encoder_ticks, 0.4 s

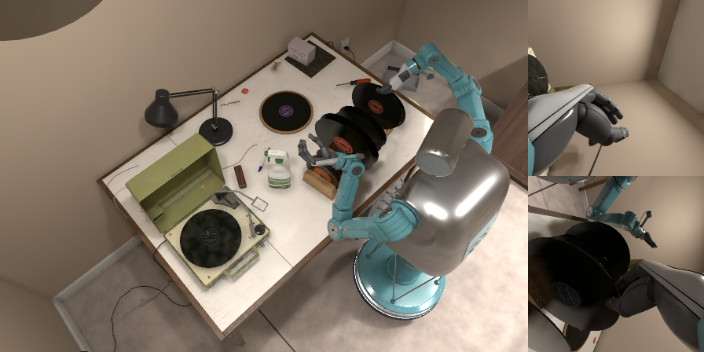R joints 83 53 -32 111 103 -79 -58, 521 -194 326, 60 18 -78, -20 98 8, 0, tips 16 40 123, 22 53 125, 7 53 125. L joints 40 9 -26 137 107 72 -30, 496 265 444, 76 2 65, -4 -100 8, 18, tips 15 -31 124, 21 -63 125, 4 -63 125. Torso joints 198. Base. Camera -33 871 1609, 39 -30 -87, -67 -74 -5
2988,2656,1686,3312,3215,1153,1390,0,16,40,123,22,53,125,7,53,125,2508,2156,1748,3608,3271,2871,1706,18,15,-31,124,21,-63,125,4,-63,125,198,0,0,2048

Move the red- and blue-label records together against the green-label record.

3011,2646,1690,3294,3227,1136,1396,0,19,70,108,19,34,115,5,40,119,2507,2156,1749,3609,3271,2871,1706,18,15,-30,124,21,-63,125,5,-63,125,198,0,0,2048
